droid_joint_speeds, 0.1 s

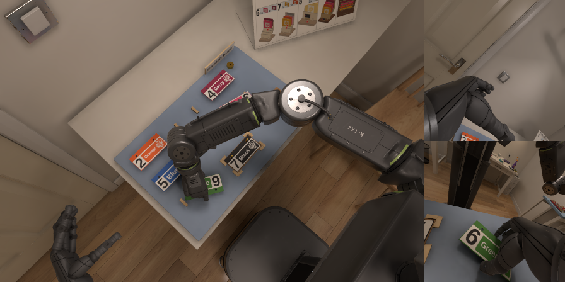R joints 88 0 -109 64 131 -77 -91, 445 68 29, 0 -14 -99, -84 54 -8, 34, tips 12 8 104, 13 72 105, 5 36 61, -8 34 54, -18 33 49. L joints 11 57 17 115 102 -42 63, 505 290 340, 25 -97 1, -97 -25 1, 81, tips 13 10 103, 18 -89 104, 3 -89 105, -11 -90 102, -24 -88 86. Torso joints 695. Camera 342 179 868, 20 -26 -94, -74 -67 3

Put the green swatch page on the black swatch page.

[0.12, 0.14, 0.08, 0.19, 0.08, 0.02, 0.22, 0.77, 0.000, 0.000, 0.000, -0.001, -0.013, -0.001, 0.000, 0.000, 0.000, 0.000, 0.000, 0.000, -0.001, 0.001, -0.010, -0.01, 0.00, 0.01, 0.01, 0.00, 0.00, 0.01, 0.00, 0.000, 0.000, 0.000, 0.000, 0.000, 0.000, 0.000, 0.000, 0.000, 0.000, 0.000, 0.000, 0.000, 0.000, 0.000, 0.000]
